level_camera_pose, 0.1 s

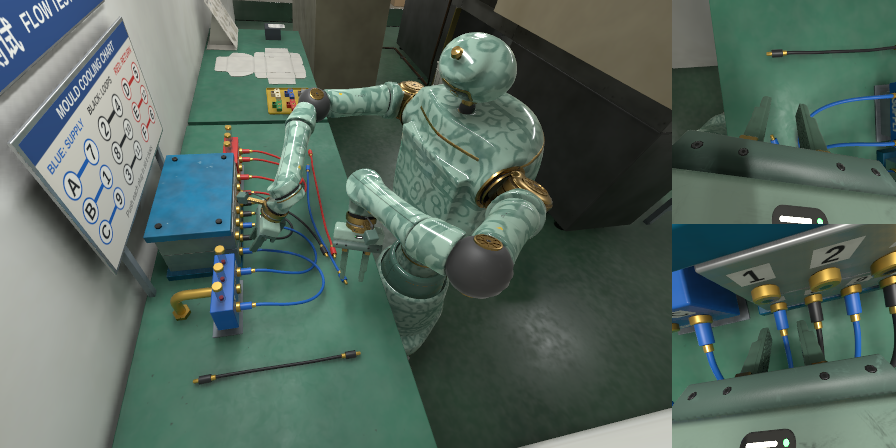R -174 701 552, -46 88 -9, -19 1 98, 34. L 92 620 405, -5 88 -47, -99 0 11, 34. Base. Camera 790, 6 74 67, 100 -9 0
R457675388454588491481501598034 L523655351495588453401500511034 B500500500

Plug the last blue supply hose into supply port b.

R457669398454588491482501598034 L523661357502588453400500495034
